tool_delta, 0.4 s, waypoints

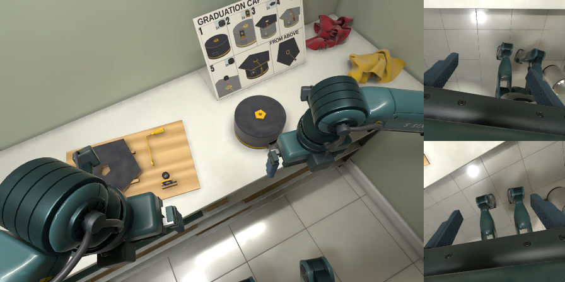R 146 477 192, 0 100 0, 97 0 23, 110. L -140 392 47, 0 100 0, 97 0 23, 110. Base. Camera 754, -6 88 47, 100 7 0

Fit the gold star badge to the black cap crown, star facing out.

B510494502
